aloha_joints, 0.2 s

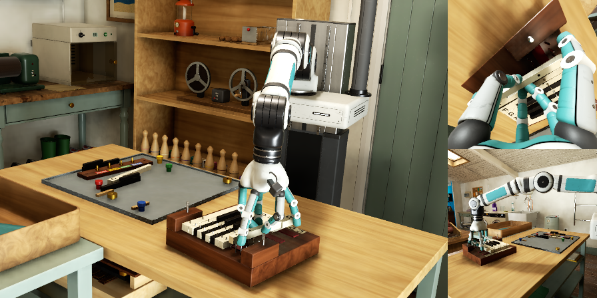R joints -16 74 35 -1 70 125, 783 208 884, 2 -1 -100, -32 -95 0, 8, tips 0 -13 145, 89 -29 145, 6 9 146, -7 9 146, -89 -29 145. Torso joints 703. Base. Camera 1815 628 1358, -86 -43 -26, -46 89 5
[-0.283, 1.285, 0.618, -0.015, 1.216, 2.183, 0.05, 0.000, -0.013, 0.145, 0.089, -0.029, 0.145, 0.006, 0.009, 0.146, -0.007, 0.009, 0.146, -0.089, -0.029, 0.145, 0.703, 0.000, 0.000, 0.000]

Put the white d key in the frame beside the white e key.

[-0.284, 1.289, 0.621, -0.015, 1.209, 2.183, 0.07, 0.000, 0.014, 0.125, 0.089, -0.029, 0.145, -0.004, -0.013, 0.129, 0.004, -0.012, 0.130, -0.090, -0.029, 0.145, 0.703, 0.000, 0.000, 0.000]
